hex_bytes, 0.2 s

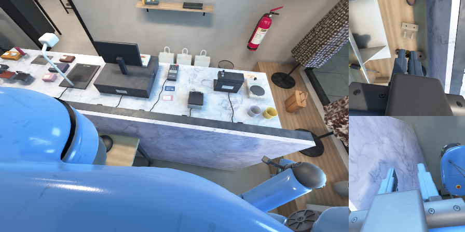R 480 655 75, 26 95 16, -36 25 -90, 39. L -821 478 284, -10 99 5, 46 0 89, 7. Base. Head 18 60. Camera 1719, 0 87 50, 100 0 0

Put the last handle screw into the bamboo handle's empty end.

80080080080080080096D800800800800800800FF47C47EC800800800
